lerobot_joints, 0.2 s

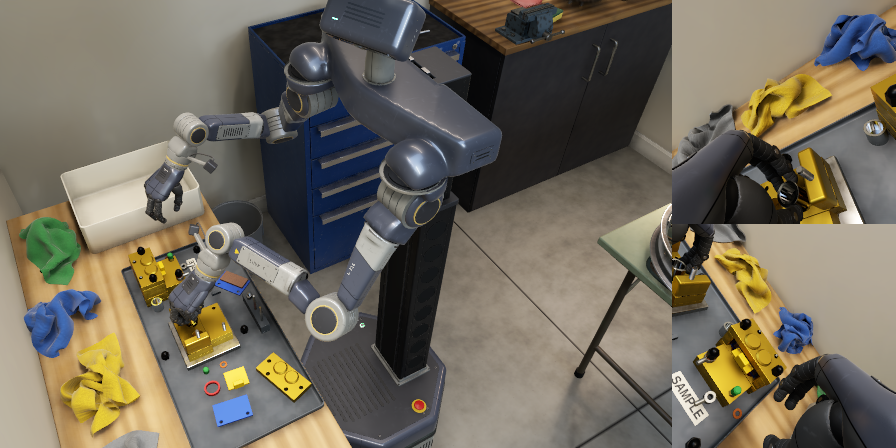R joints 82 43 -77 108 46 -74 -10, 465 -310 160, 3 -10 -99, 94 34 0, 33, tips 15 22 125, 24 71 125, 6 71 125, -10 40 66, -21 39 59. L joints 4 42 -68 80 4 -84 73, 518 -27 84, 1 -3 -100, -98 -18 -1, 18, tips 16 -28 124, 25 -61 126, 7 -61 125, -10 -43 56, -22 -42 51. Torso joints 646. Base. Camera 638 915 1272, -34 -62 -71, -88 48 0
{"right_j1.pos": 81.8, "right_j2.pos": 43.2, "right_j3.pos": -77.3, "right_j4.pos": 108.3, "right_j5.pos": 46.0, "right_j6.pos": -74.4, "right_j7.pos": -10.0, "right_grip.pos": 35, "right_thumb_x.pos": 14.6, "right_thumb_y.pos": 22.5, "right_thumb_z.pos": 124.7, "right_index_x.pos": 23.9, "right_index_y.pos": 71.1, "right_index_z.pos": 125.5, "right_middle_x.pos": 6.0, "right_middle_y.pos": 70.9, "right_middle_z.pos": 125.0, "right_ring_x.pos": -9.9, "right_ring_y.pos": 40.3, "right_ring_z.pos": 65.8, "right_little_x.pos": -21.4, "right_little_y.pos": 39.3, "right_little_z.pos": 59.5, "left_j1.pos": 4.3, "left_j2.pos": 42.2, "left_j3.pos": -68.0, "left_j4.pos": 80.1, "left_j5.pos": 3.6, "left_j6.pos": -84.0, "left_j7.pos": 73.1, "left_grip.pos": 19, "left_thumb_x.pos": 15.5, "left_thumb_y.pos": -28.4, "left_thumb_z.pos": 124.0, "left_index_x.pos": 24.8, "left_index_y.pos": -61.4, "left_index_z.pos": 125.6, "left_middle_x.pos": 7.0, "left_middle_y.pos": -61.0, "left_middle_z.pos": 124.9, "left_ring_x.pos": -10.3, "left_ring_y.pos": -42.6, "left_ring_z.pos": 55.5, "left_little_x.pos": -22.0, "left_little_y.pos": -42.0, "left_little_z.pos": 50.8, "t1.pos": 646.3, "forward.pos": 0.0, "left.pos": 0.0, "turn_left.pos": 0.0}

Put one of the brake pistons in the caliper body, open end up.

{"right_j1.pos": 81.8, "right_j2.pos": 43.2, "right_j3.pos": -77.3, "right_j4.pos": 108.2, "right_j5.pos": 46.0, "right_j6.pos": -74.4, "right_j7.pos": -10.0, "right_grip.pos": 35, "right_thumb_x.pos": 14.7, "right_thumb_y.pos": 22.3, "right_thumb_z.pos": 124.7, "right_index_x.pos": 23.2, "right_index_y.pos": 70.6, "right_index_z.pos": 125.4, "right_middle_x.pos": 5.9, "right_middle_y.pos": 71.1, "right_middle_z.pos": 125.1, "right_ring_x.pos": -9.9, "right_ring_y.pos": 40.3, "right_ring_z.pos": 65.9, "right_little_x.pos": -21.2, "right_little_y.pos": 39.3, "right_little_z.pos": 59.5, "left_j1.pos": 5.3, "left_j2.pos": 41.0, "left_j3.pos": -68.4, "left_j4.pos": 80.5, "left_j5.pos": 2.4, "left_j6.pos": -82.1, "left_j7.pos": 73.7, "left_grip.pos": 3, "left_thumb_x.pos": 18.9, "left_thumb_y.pos": -54.5, "left_thumb_z.pos": 114.9, "left_index_x.pos": 21.4, "left_index_y.pos": -45.6, "left_index_z.pos": 119.6, "left_middle_x.pos": 6.0, "left_middle_y.pos": -49.4, "left_middle_z.pos": 119.9, "left_ring_x.pos": -10.7, "left_ring_y.pos": -42.1, "left_ring_z.pos": 56.1, "left_little_x.pos": -21.6, "left_little_y.pos": -42.0, "left_little_z.pos": 50.8, "t1.pos": 646.4, "forward.pos": 0.0, "left.pos": -0.1, "turn_left.pos": 0.0}
